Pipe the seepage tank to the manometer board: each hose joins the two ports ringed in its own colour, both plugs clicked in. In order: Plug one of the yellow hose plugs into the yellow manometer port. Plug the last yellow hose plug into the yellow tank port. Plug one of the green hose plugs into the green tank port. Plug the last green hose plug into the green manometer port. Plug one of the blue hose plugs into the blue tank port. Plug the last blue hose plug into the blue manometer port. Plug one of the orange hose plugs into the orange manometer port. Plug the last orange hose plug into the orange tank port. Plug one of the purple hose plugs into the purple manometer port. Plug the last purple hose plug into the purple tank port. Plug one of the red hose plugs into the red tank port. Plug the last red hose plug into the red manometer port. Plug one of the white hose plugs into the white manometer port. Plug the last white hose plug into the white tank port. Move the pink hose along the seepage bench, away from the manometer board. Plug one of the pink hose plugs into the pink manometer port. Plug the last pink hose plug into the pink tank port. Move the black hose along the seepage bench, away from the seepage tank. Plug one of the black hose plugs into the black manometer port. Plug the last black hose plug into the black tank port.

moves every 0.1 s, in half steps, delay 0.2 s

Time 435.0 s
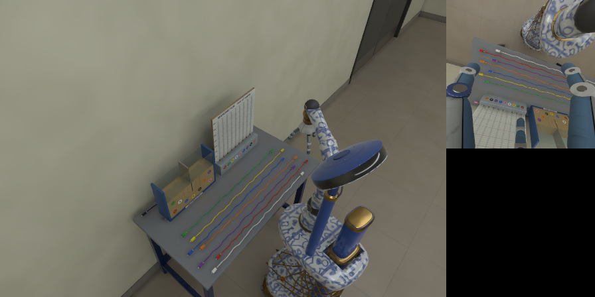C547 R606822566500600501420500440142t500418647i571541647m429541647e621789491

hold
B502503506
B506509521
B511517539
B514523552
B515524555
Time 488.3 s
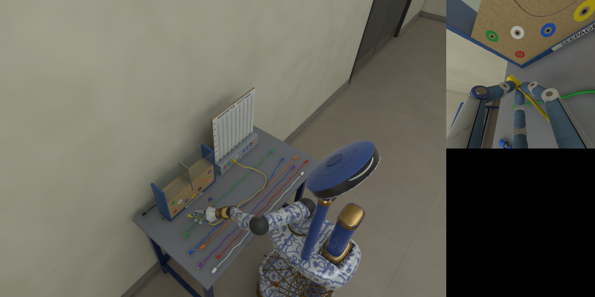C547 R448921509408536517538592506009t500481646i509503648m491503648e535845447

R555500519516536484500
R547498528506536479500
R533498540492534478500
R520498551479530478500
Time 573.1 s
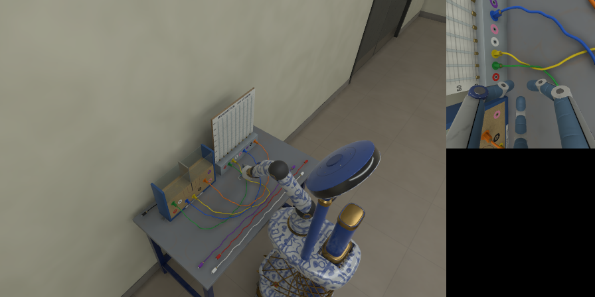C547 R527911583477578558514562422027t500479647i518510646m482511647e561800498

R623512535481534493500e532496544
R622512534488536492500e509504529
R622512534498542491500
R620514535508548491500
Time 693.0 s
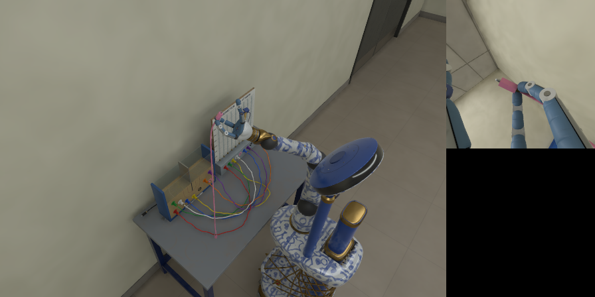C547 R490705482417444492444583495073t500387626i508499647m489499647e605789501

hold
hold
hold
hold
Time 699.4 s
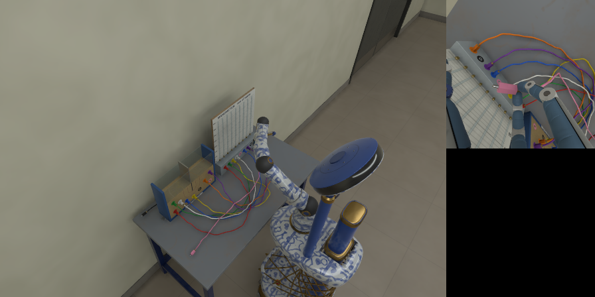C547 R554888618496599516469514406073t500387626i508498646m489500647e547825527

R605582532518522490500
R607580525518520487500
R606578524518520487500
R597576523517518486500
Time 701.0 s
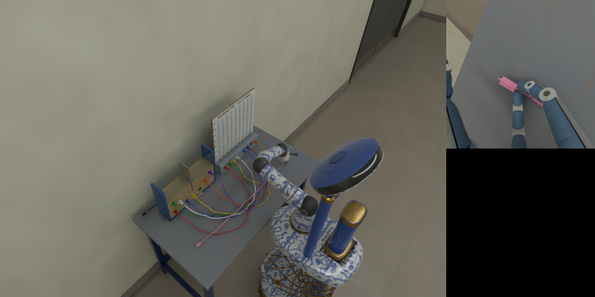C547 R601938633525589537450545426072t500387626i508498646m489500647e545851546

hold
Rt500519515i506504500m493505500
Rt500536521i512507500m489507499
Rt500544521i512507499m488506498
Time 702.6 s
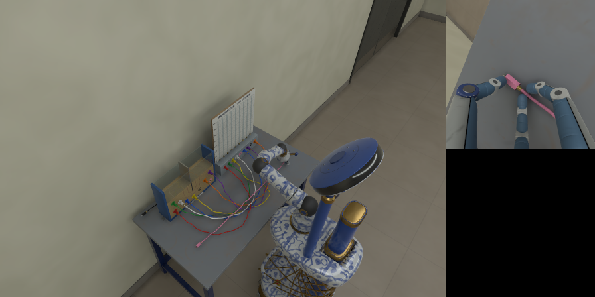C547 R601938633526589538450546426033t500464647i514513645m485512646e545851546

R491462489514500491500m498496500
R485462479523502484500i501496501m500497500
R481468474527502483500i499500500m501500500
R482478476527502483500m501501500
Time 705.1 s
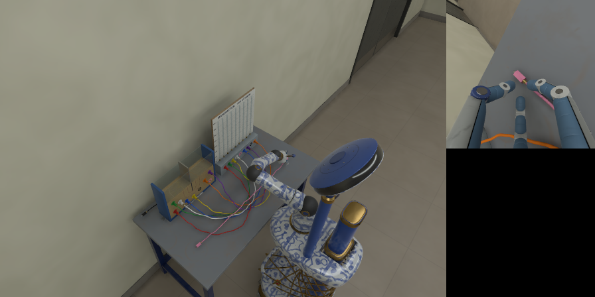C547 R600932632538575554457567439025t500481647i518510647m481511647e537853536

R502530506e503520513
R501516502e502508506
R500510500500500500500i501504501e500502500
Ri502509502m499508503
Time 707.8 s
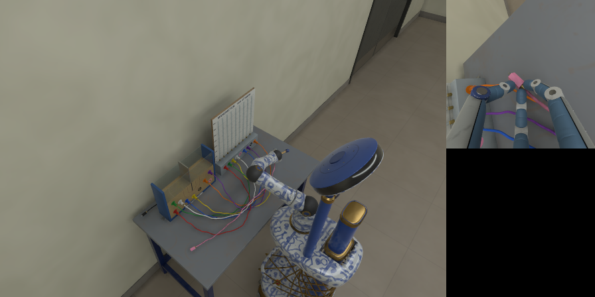C547 R578923627506576564494564424010t500481647i515506649m498503645e534843524

R421490490503456503500e491504486
R427490491503456503500
R431492492501458502500
R435494494501458502500
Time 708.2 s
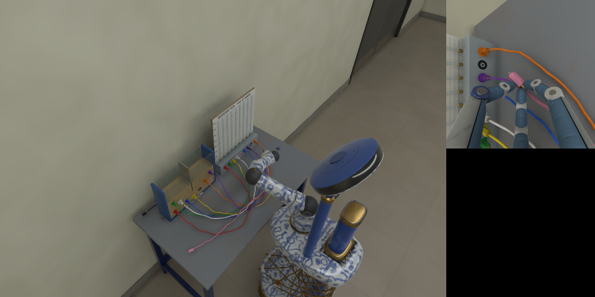C547 R560921625484575564517566427010t500481647i515506649m498503645e533842519

R440500500503456503500
R445508509503458503500
R450520521501460502500
R455526530501464502500
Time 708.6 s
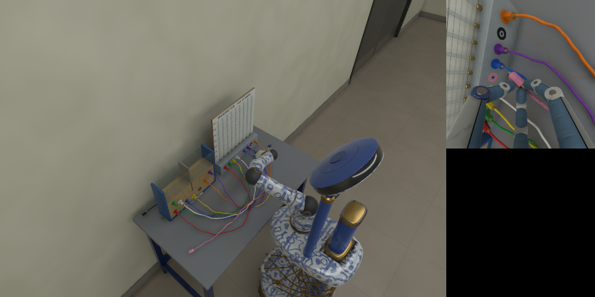C547 R545920624464574557539567437010t500481647i515506649m499503645e533842521

R464526532501474502500e509538545
R472518526500484500500
R483510514500492500500
R495504507
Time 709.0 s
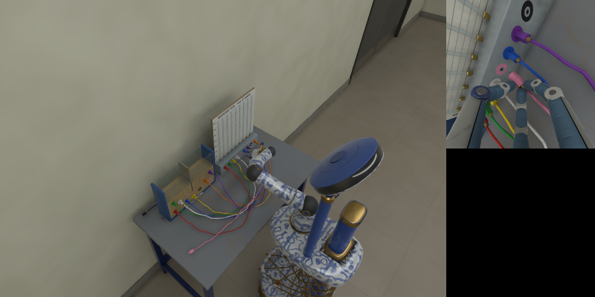C547 R535924629451573547553568450010t500481647i515506649m499503645e535848530

hold
hold
R500498500
hold
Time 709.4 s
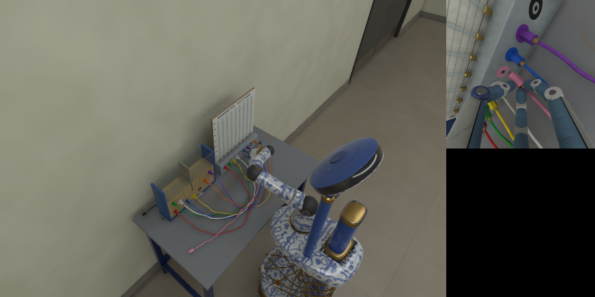C547 R532925631449573545555568451010t500481647i515506649m499503645e536850532

hold
R500500500
hold
hold
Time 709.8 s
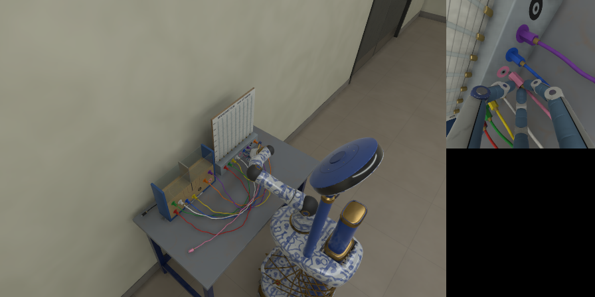C547 R532925631449573545555568451010t500481647i515506649m499503645e535850532

R493498501495496494500
R484496500490492488500
R483494501488490486500
R486494502491492489500
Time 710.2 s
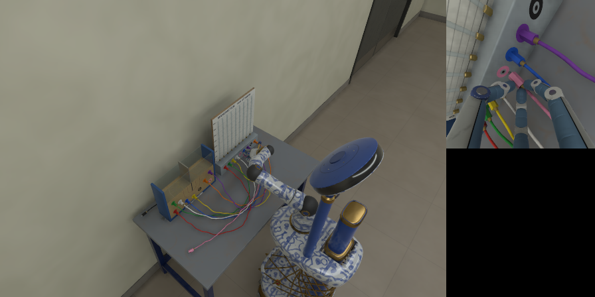C547 R532925631450575544556567451010t500481647i515506649m499503645e536850532

R491496505495496494500
R494498505
R494500505
R492500506
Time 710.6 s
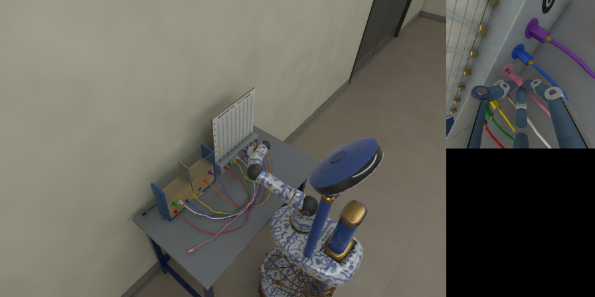C547 R529925631454581536564558450010t500481647i515506649m499503645e536850534

R492500506
R492498506
R492498506
R492500506
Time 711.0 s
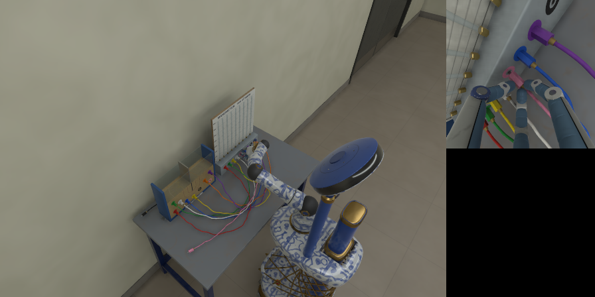C547 R528925632454581536564558450010t500481647i515506649m499503645e537851535

hold
hold
Ri481493491
hold
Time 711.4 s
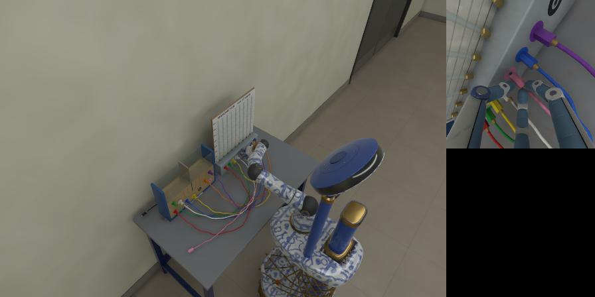C547 R527925633454581536564558450012t500481647i515509650m498506646e537851535

R495500504503500503500
R497500503509500511500
R498502501518500521500
R498502501523500525500
R498502501525500526500
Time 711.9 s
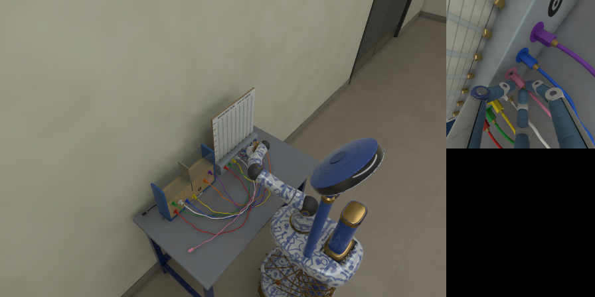C547 R527924633450577539561563452013t500481647i515509650m498506646e537851535

R497502500523498528500
R497502503523500528500
R497502503525500526500
R497502503525500526500
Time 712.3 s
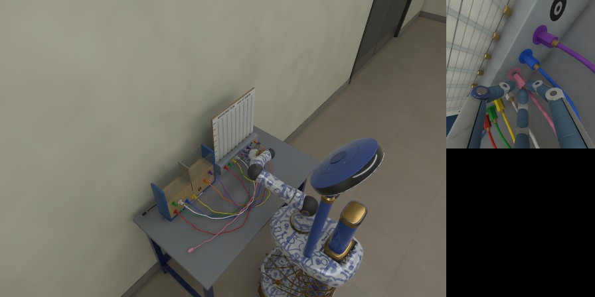C547 R527925633436557551546582466013t500481647i515510650m498506646e537852535

R497502505523500528500
R497502505523500528500
R495500504517500520500
R494500505510498512500
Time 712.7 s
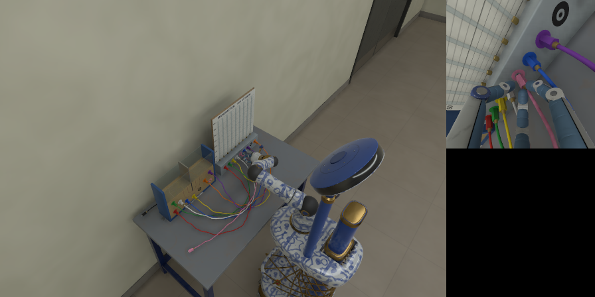C547 R528924632429538558532592478013t500481647i515510650m498506646e537856537

hold
hold
hold
R490496506
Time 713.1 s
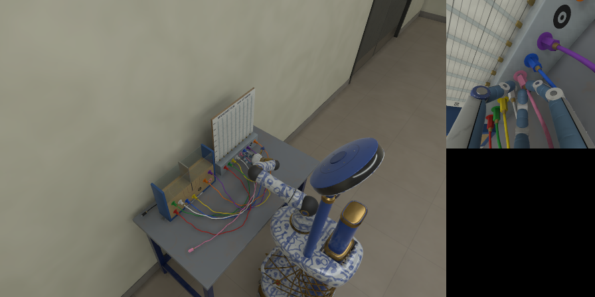C547 R528925632426530560526595484013t500481647i515510650m498506646e538859539

R487494506
R484494508
R482498510
R479498512
R476500515
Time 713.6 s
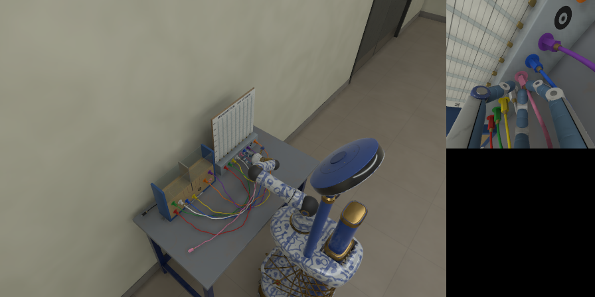C547 R528924633426530560526595484013t500481647i515510650m498505646e537859539

R474500516
R477500514
hold
hold
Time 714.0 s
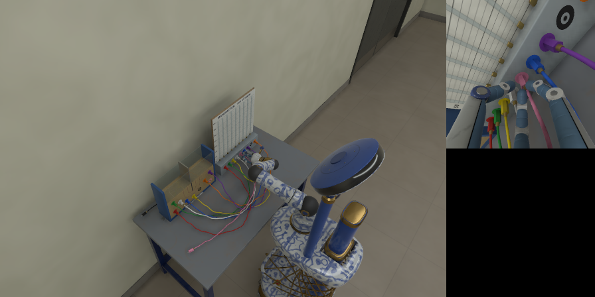C547 R527924633426530560526595484013t500481647i515510650m497505646e537859539

R485500507
R491500502
R494500499
R494498499
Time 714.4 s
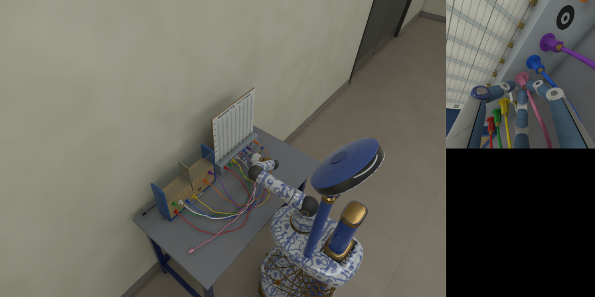C547 R527924633426530560526595484013t500481647i515510650m498505646e537859539

R496498501
hold
hold
R510492487i500499496m484505501
R527482473t500498499i503501495m478508500
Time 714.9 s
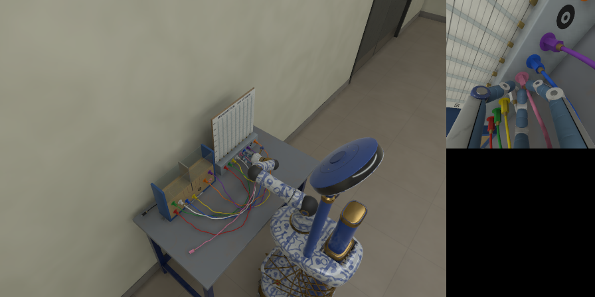C547 R527924633426530560525595484013t500481647i516510650m498505646e537859539

R536462459502498499500t500498500m477509501
R533440452500496497500t500498500m491504501
R508422444495488494500i502501501m500500501e493440457
R479408434491480489500m504499501
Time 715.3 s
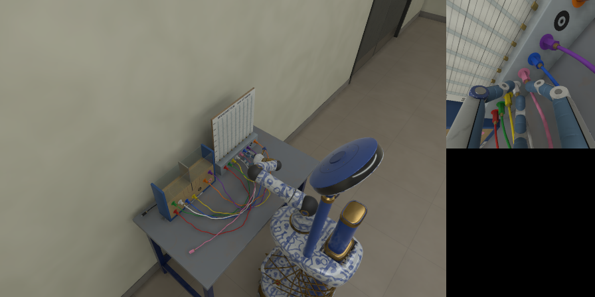C547 R531920628426529560525596485025t500480647i516510645m481510646e537855537

R459408422490474488500m503499500
R449424415490472488500i500500501
R442458402490472488500
R436488392491472486500e486474415
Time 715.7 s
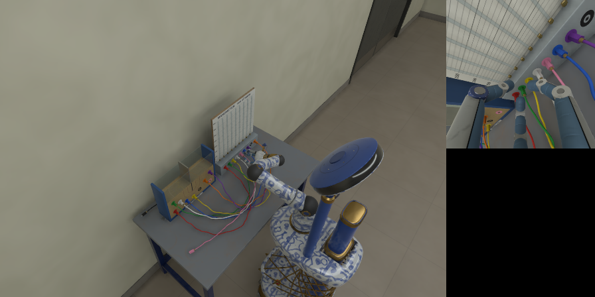C547 R527901611420538547535592484027t500479647i519511646m481511647e535837521

R434506386493472488500e485488413
R432512385493472488500e489490412
R436512386493472488500e495488413
R436512386493474488500e499490415
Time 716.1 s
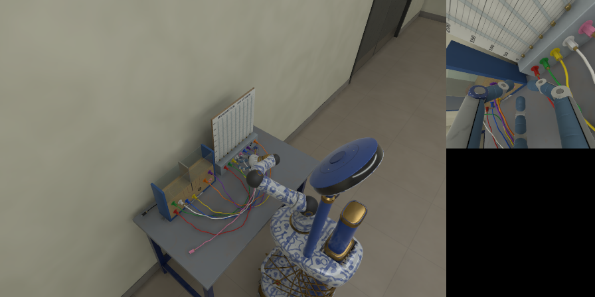C547 R516898591417547531545588486027t500479647i519511647m481511647e533834507

R436514386495474488500e505492412
R439514384497474490500e509494411
R442512384498474491500e513498413
R442512384501474492500e518498415
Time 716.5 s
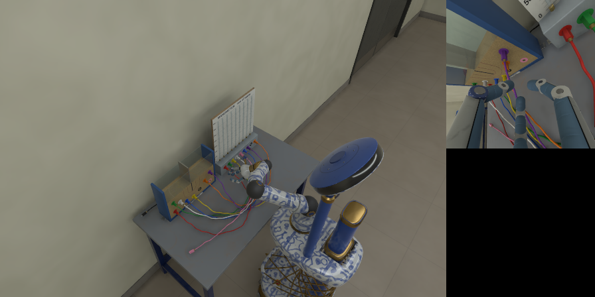C547 R502901566418556513555583491027t500479647i519511647m481511647e533832488

R442514384501474492500e521500420
R444514386499476493500e524502425
R442514384501476492500e528504427
R444512383501474492500e529504432
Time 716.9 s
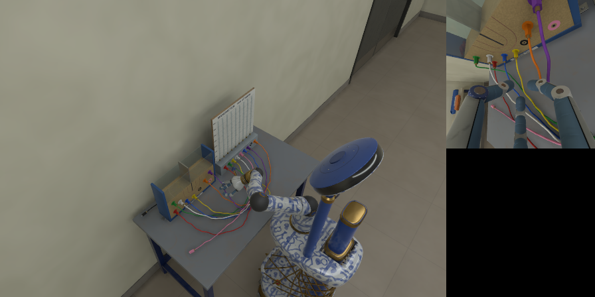C547 R489905541421561498561579502027t500479647i519511647m481511647e537831469

R448512382501474492500e530506439
R448512382502474493500e529508444
R450512380502474493500e527510449
R450512380502474493500e526512453
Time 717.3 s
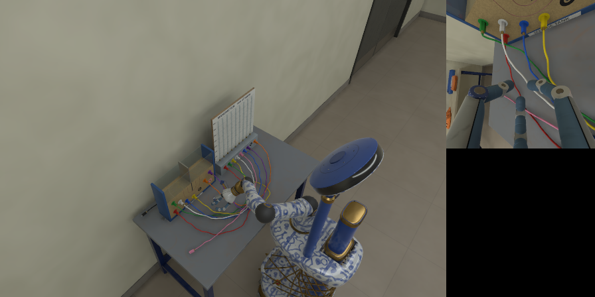C547 R477908516427566484565575514027t500479647i519511647m481511647e543832454

R452514384502476493500e522514461
R453518388502476493500e514518467
R457532405503480495500e504528476
R461546426502484496500e492536484
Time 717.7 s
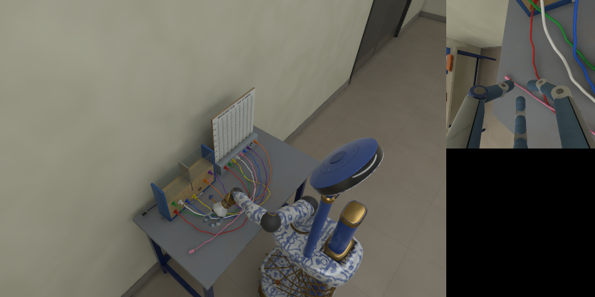C547 R465911487436571471565570530027t500479647i519511647m481511647e549836442

R468554443500488497500e485540492
R472554461500492497500e483538496
R478546474e486536496
R482534481500498500500
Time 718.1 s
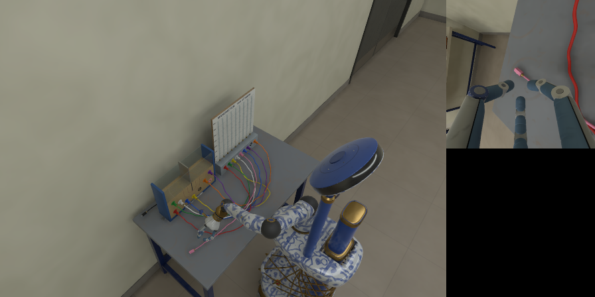C547 R458920472442574466563568538027t500479647i519511647m481511647e547842440

R489518491
R496506498
hold
R500500500
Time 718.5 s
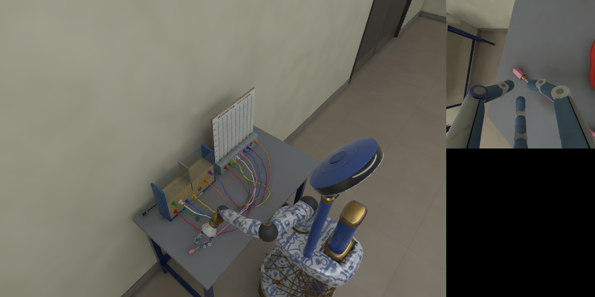C547 R454927468443574465563567539027t500479647i519511647m481511647e545848440

hold
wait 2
R484514490
R468532480500498500500
R466540481
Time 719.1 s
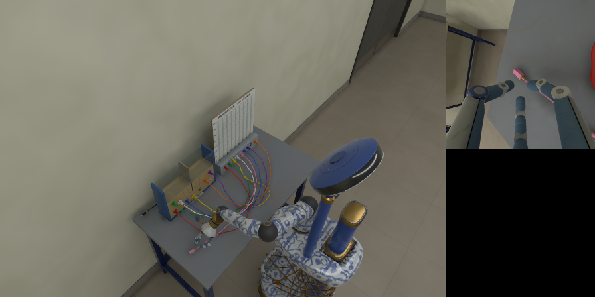C547 R454928467443574465563567539027t500479647i519511647m481511647e544849440

R474540488
R488536492
R495528497
R499516498
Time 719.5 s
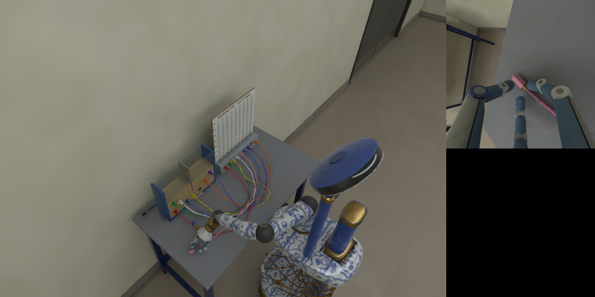C547 R447936464444574464563567540027t500479647i519511647m481511647e541856441

hold
Ri501505502m499505502
Ri502506502m499506502
Rt500502500i490498501m511497501
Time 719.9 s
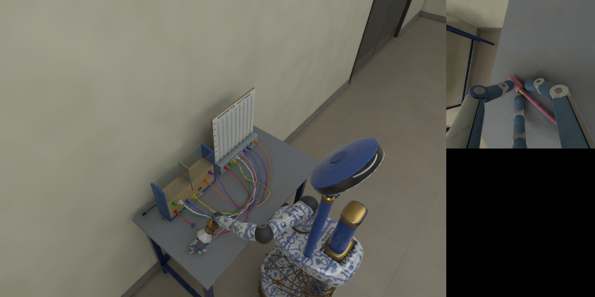C547 R447938464443574464563567540023t500479647i517506645m483506645e541856442

Ri483495497m517495497
Ri485496497m514497497
Ri493501499m506502500
Rt500502499i494503499m507503499
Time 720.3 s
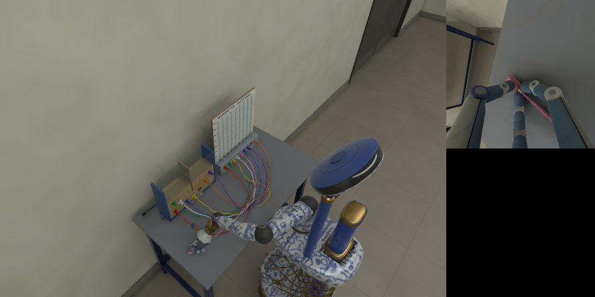C547 R447939464443574464563567540011t500480647i510502646m490502646e541857442

Rt500503499m506503499
Rt500504499i494503499
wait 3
R502484499
R504460502502502499500
R512434508502508499500t500498501i493500498m507500498e523462486
